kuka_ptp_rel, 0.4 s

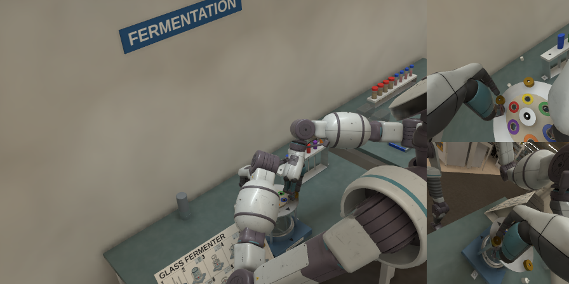R joints 64 39 -59 105 92 -77 -54, 563 -39 209, 0 2 -100, -32 95 2, 16, tips 20 32 153, 24 84 154, 9 54 91. L joints 49 30 -43 114 21 -91 47, 675 83 215, 1 0 -100, -100 3 -1, 15, tips 21 -33 153, 23 -83 154, 9 -54 91. Torso joints 543. Base. Camera -386 929 1378, 70 -46 -55, -61 -78 -12

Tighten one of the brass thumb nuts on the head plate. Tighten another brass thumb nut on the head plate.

R: PTP_REL {A1 0.00, A2 -0.09, A3 0.00, A4 -0.25, A5 0.05, A6 -0.05, A7 -0.16}
R: GRIP(16.0)
R: SET_thumb({thumb_x 0.7, thumb_y 0.1, thumb_z 1.0})
R: SET_index({index_x -1.0, index_y 0.2, index_z 1.0})
R: SET_middle({middle_x 0.0, middle_y 1.0, middle_z 1.3})
L: PTP_REL {A1 0.07, A2 -0.05, A3 -0.06, A4 -0.24, A5 0.05, A6 0.10, A7 -0.04}
L: GRIP(15.1)
L: SET_middle({middle_x 0.0, middle_y 0.2, middle_z 1.3})
